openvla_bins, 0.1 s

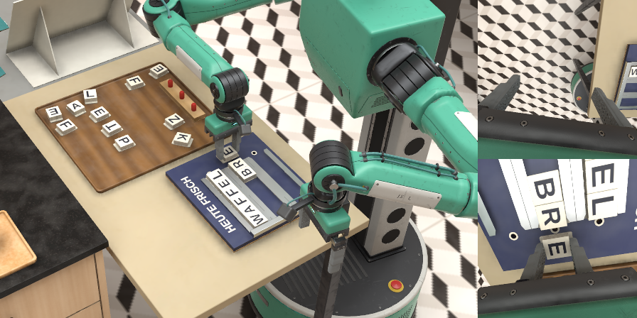R -28 -22 1999, -3 72 69, -82 38 -43, 37. L 153 162 1525, -3 72 69, -40 -64 65, 110. Base. Camera 1421, 4 -72 -69

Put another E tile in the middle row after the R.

129 131 127 128 128 128 65 128 128 128 128 128 128 255 128 128 128
